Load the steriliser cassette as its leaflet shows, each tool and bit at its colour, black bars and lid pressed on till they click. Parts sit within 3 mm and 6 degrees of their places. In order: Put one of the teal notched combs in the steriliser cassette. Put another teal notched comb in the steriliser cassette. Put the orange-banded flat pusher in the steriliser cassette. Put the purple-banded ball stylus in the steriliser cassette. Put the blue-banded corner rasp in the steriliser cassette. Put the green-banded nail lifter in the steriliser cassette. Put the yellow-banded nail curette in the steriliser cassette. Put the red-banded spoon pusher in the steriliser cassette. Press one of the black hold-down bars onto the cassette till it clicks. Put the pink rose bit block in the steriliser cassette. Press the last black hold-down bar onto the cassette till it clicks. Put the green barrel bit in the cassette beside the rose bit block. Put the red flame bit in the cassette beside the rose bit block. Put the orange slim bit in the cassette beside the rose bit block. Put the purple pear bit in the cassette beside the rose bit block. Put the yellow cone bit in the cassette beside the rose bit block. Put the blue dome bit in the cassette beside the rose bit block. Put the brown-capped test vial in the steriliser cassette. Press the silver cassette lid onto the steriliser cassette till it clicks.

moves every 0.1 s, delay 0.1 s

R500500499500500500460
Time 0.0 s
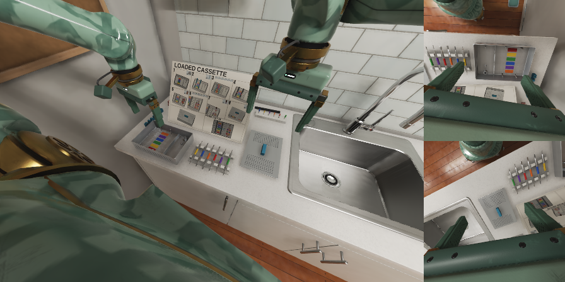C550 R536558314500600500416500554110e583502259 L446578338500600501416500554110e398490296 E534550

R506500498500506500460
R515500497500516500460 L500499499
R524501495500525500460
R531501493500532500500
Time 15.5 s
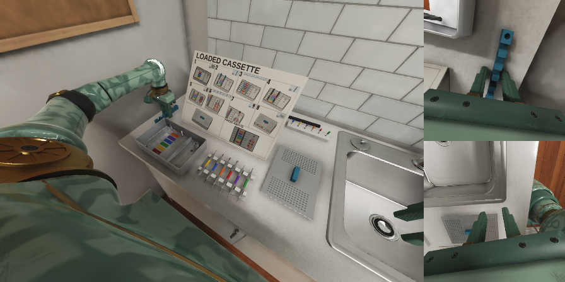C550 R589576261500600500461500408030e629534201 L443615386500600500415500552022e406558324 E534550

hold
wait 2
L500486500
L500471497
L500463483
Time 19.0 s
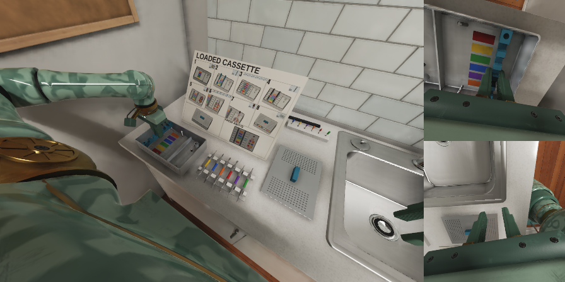C550 R589576261500600500461500408030e629534201 L445608346500600500416500554011e386536308 E534550

L500505500
L500505500
L500505500
L500505499
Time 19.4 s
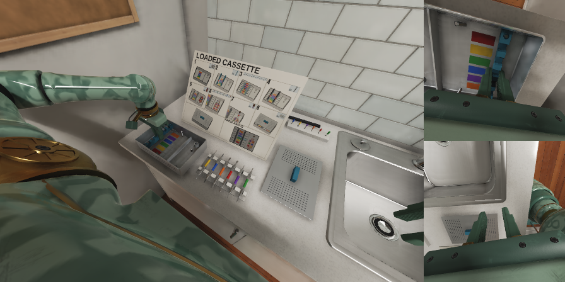C550 R589576261500600500461500408030e629534201 L445611346500600500416500554011e386537308 E534550

L500505499
L500505500
L500504500
hold
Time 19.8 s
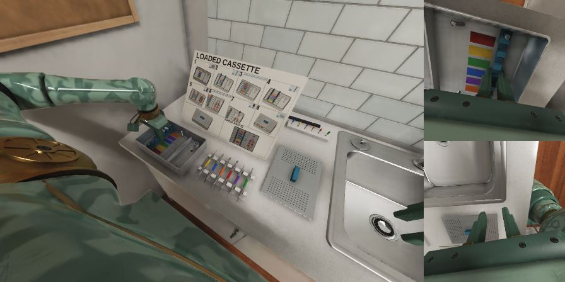C550 R589576261500600500461500408030e629534201 L445613346500600500416500554011e386538308 E534550

hold
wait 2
L500500499500500500511
hold
hold
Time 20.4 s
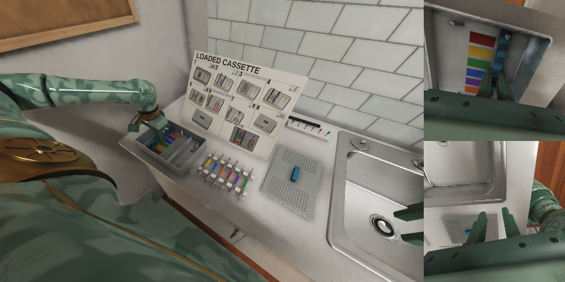C550 R589576261500600500461500408030e629534201 L445614346500600500416500554019e387538308 E534550

hold
L499498500
L499487500
L501473501
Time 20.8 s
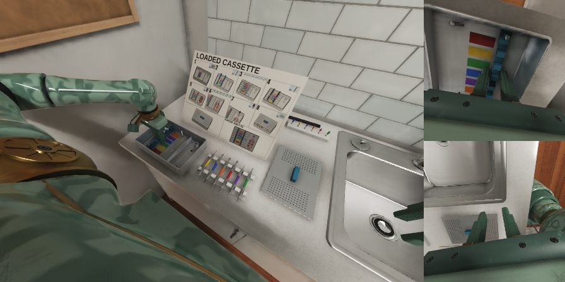C550 R589576261500600500461500408030e629534201 L444613346500600500416500554022e386538308 E534550

L505461504500497495500
L509453510501493488500
L516450518502490483500
L523449526503489480500
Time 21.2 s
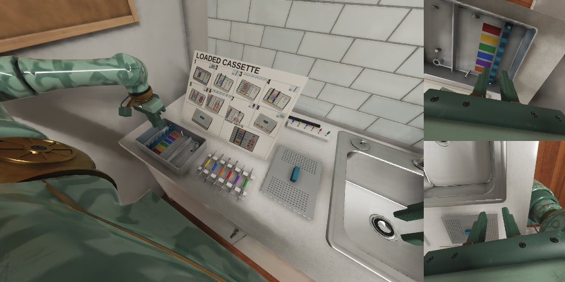C550 R589576261500600500461500408030e629534201 L447598348509600502413507550022e384532305 E534550

L527450533504489479500
L529451536505489480506
L529451536506489480500
L529451536507489480500
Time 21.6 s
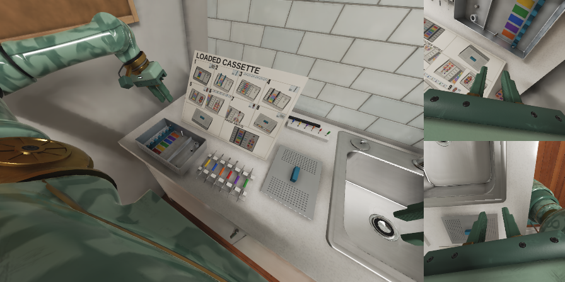C550 R589576261500600500461500408030e629534201 L459573363539591513412533535028e385533306 E534550

L529450537508488480500
L529449537509488480500e514511518
L527450537510489481500
L525452535510490482500
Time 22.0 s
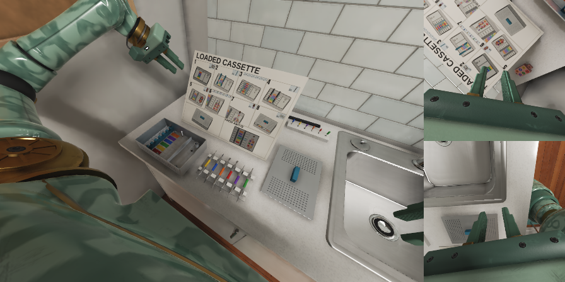C550 R589576261500600500461500408030e629534201 L471551379560574531420554526028e391539313 E534550

L521462528508491486500
L515472520507493490500
L508484511505496494500
hold
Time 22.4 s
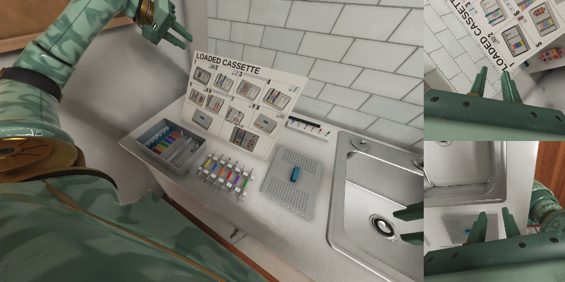C550 R589576261500600500461500408030e629534201 L478537390568558545428565524028e398542320 E534550

hold
L500500500
hold
B499502494
B498507484
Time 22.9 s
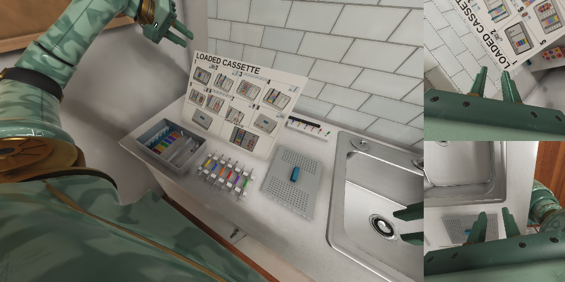C550 R589576261500600500461500408030e629534201 L478536390568557546429566524028e398542321 E534550

B496513472
B494518461
B493523451
B492527441
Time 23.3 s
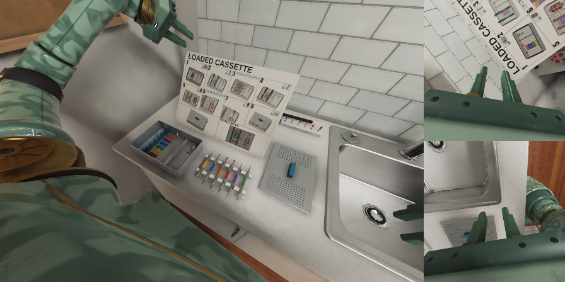C550 R589576261500600500461500408030e629534201 L478536390568557546428566524028e398543321 E534550

B491531434
B490533428
B490535424
B490536423
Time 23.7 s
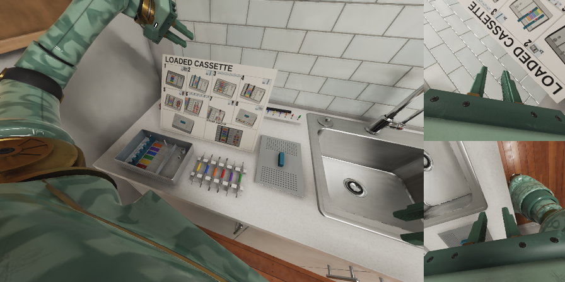C550 R589576261500600500461500408030e629534201 L478536390568557546428566524028e398543321 E534550

B490536424
B490534427
B490532431
B491529438
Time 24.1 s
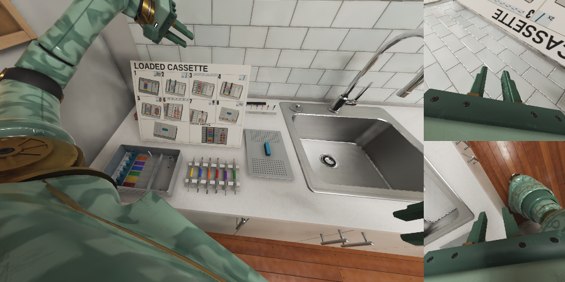C550 R589576261500600500461500408030e629534201 L478536390568557546429566524028e398543321 E534550

B493525446
B494520456
B495515467
B497510478
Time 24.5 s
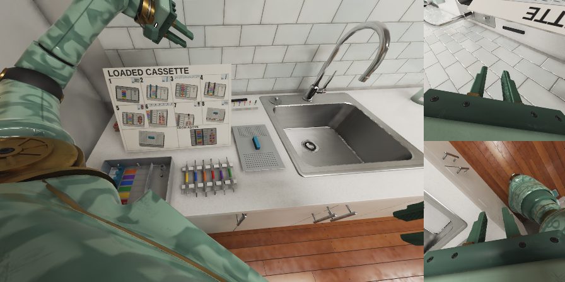C550 R589576261500600500461500408030e629534201 L478536390568557546429566524028e398543320 E534550

hold
hold
hold
hold
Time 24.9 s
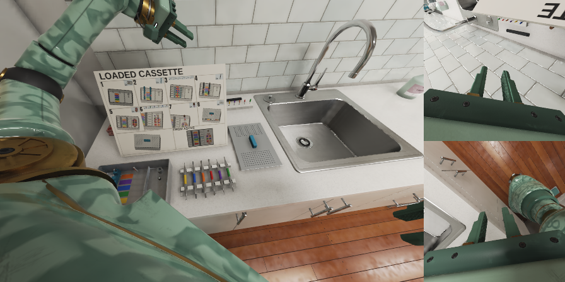C550 R589576261500600500461500408030e629534201 L478536390568557546428566524028e398543321 E534550

hold
hold
hold
L487507503497495502500
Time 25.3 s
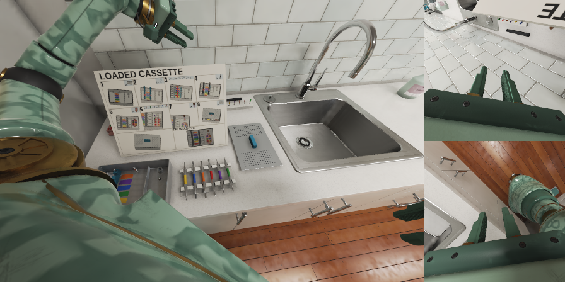C550 R589576261500600500461500408030e629534201 L478536390568557546429566524028e398543321 E534550

L472515506494488504500
L457523509491483505500
L448528511489479505500
L444531512487476504500
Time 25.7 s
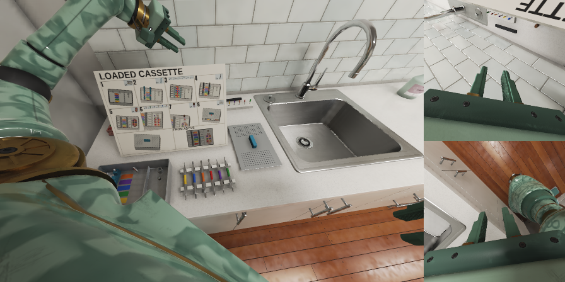C550 R589576261500600500461500408030e629534201 L467542393558564551423563507028e393540316 E534550

L443532512486476504500
L442532511486476503500
L442532510486476501500
L443531509486476499500
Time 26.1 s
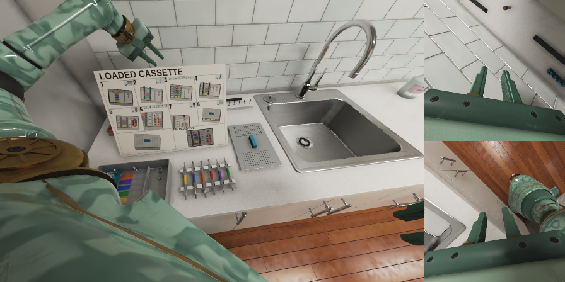C550 R589576261500600500461500408030e629534201 L443556398535577553425557467028e388536310 E534550

L444531508486476498500
L443531506486476497500
L443530502487476496500
L444530498488476495500
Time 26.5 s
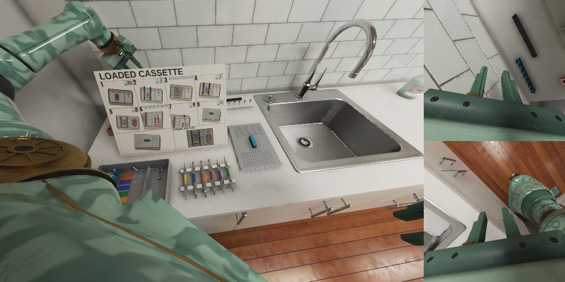C550 R589576261500600500461500408030e629534201 L418570401521587545446549431028e386535308 E534550

L444529494488476493500
L445528490489475492500
L449528487490476491500
L468531487492478491500
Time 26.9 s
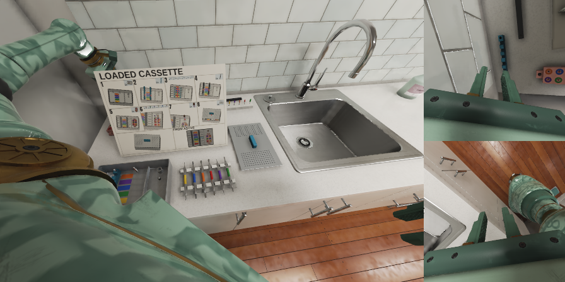C550 R589576261500600500461500408030e629534201 L393583399516592535481538410028e386535307 E534550

L491533490494481492500
L510525495496488495500
L519514499
L514506500
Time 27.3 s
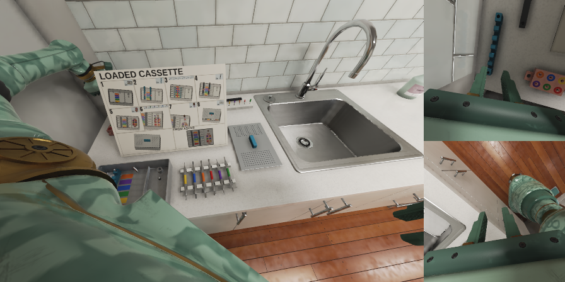C550 R589576261500600500461500408030e629534201 L387596395519593531510530405028e386536307 E534550

L505501500500500500500
hold
hold
L504500503
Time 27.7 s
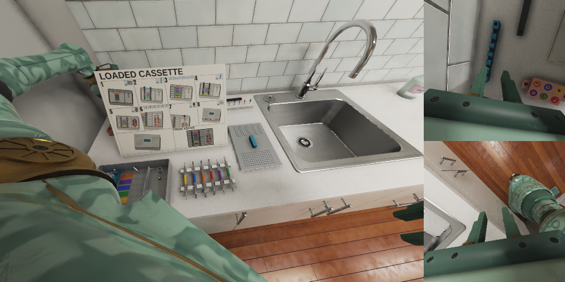C550 R589576261500600500461500408030e629534201 L391598396519593531511529405028e386536307 E534550

L508501507500499500500
L509505509
L509509509
L507515509
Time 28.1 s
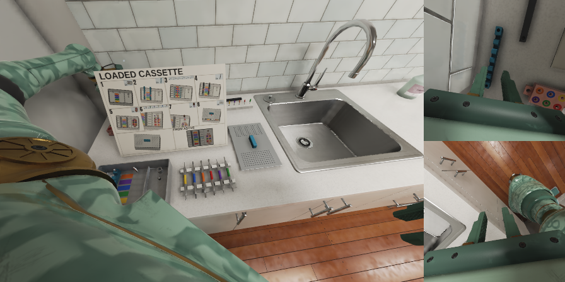C550 R589576261500600500461500408030e629534201 L394600399519593531512529405028e387539310 E534550

L505519508
L504519506
L503516505
L503513504501500500500
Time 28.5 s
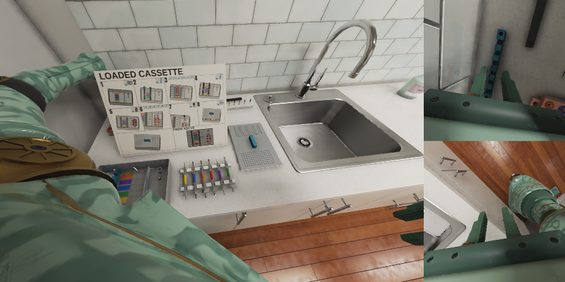C550 R589576261500600500461500408030e629534201 L396608402519593531512529405028e391545313 E534550

L503511503
L502508502
L501505502
L500502501
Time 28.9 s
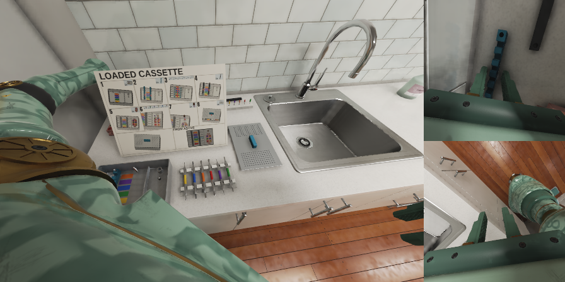C550 R589576261500600500461500408030e629534201 L397612403519593531512529405028e393548315 E534550

L500501500
L500501500500500500472
hold
hold
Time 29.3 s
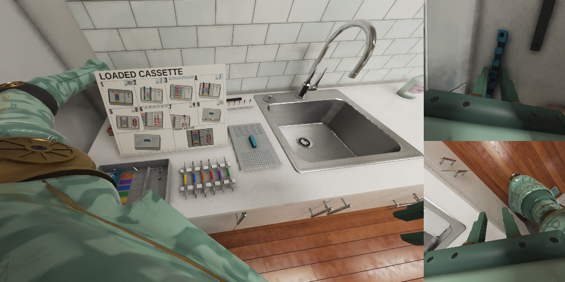C550 R589576261500600500461500408030e629534201 L397612404519593531512530405011e394549316 E534550

hold
hold
hold
L498486498
L496472496
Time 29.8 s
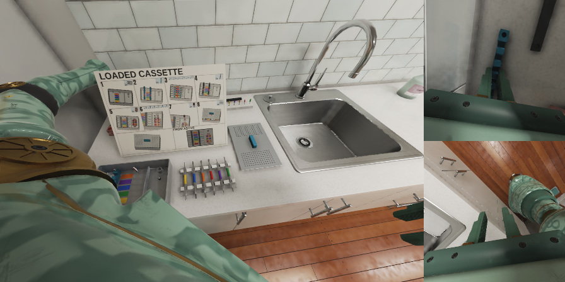C550 R589576261500600500461500408030e629534201 L397612404519593531512529405011e394549316 E534550

L494461494501504503500
L495457493502509506500
L500452495505515509500
L508449498507521512500
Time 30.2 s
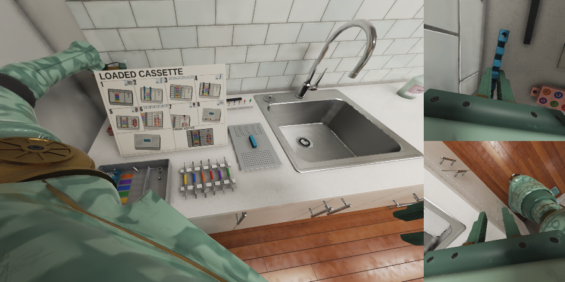C550 R589576261500600500461500408030e629534201 L395595401515593532501533405011e389541312 E534550

L527454500509523513500
L545462501511523513500
L552465500513524511500
L553464499514524509500
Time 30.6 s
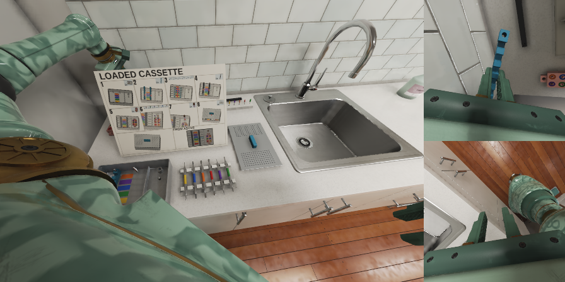C550 R589576261500600500461500408030e629534201 L409576401509590542462542418011e387536309 E534550

L553464497514524508500
L554464496515524507500
L554463495516524505500
L554462495517524503500
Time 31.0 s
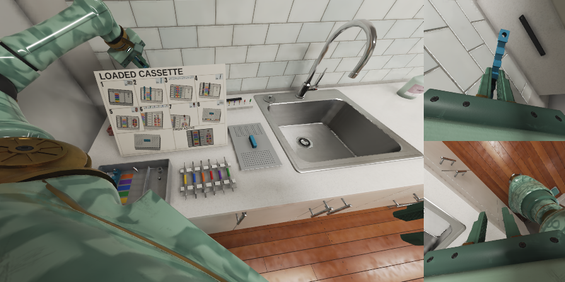C550 R589576261500600500461500408030e629534201 L432560400516581557431550448011e387536309 E534550

L555462494517524501500
L555461493517523500500
L555461493517523498500e510505513
L555461492517524497500
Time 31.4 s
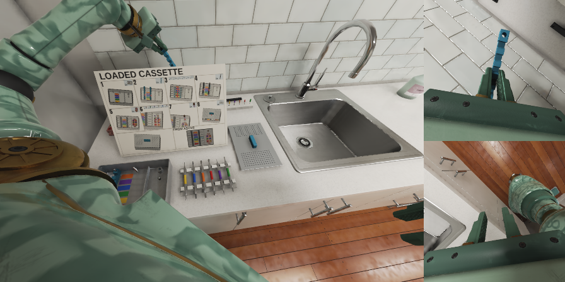C550 R589576261500600500461500408030e629534201 L456544397536565567418557489011e390538313 E534550

L554462491516523495500
L551465491514522494500
L540470493511518494500
L528479495508512495500
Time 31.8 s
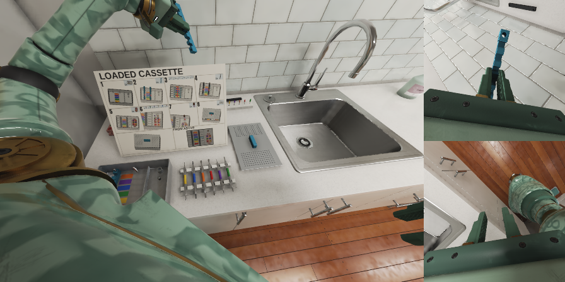C550 R589576261500600500461500408030e629534201 L479528394562547563425559529011e397541320 E534550

L514489497505506497500
hold
hold
hold
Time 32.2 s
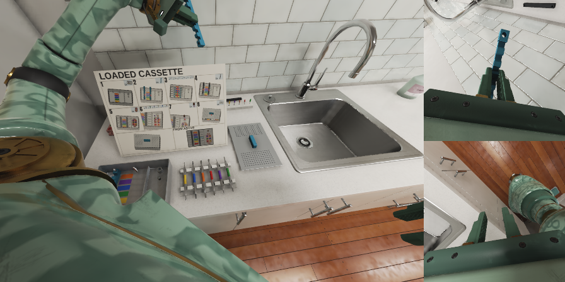C550 R589576261500600500461500408030e629534201 L484524393568541561430560539011e401543323 E534550

hold
B500497506
B501491518
B502485530
B503480541
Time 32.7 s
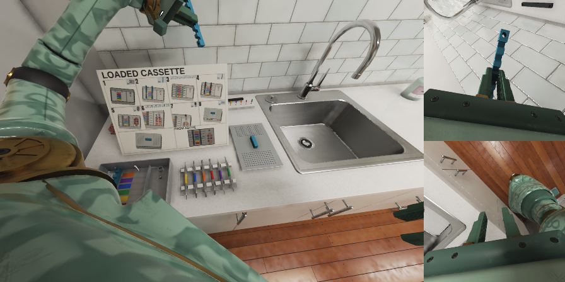C550 R589576261500600500461500408030e629534201 L484524393568541561430560538011e401543322 E534550

L501499499 B504474552
B504470561
B505467568
B506464573
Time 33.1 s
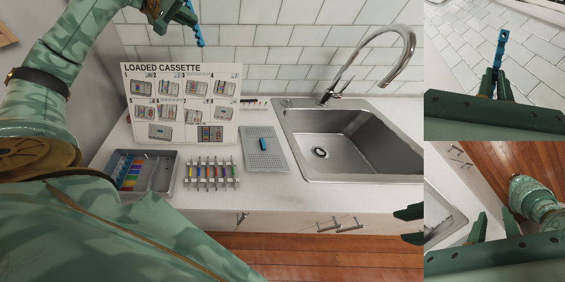C550 R589576261500600500461500408030e629534201 L484524393568541561430560538011e401543323 E534550

B506462575
B506462576
B506463575
B506465571
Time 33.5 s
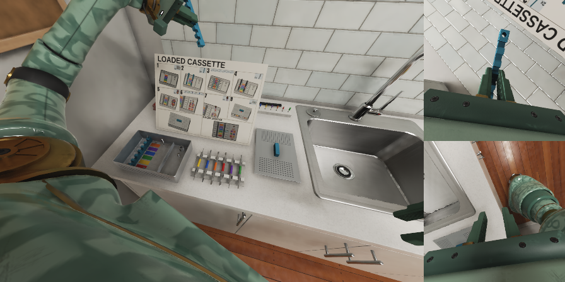C550 R589576261500600500461500408030e629534201 L484524393568541561430560538011e400543323 E534550

B505468565
B504471557
B503476547
B502482536
